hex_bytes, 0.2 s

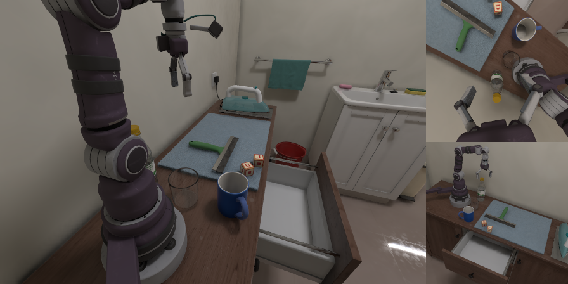R -75 108 412, 0 100 0, 45 0 -90, 85. Camera 410, 0 52 85, 100 0 0

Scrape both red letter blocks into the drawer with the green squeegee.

8D481693C82583267D303
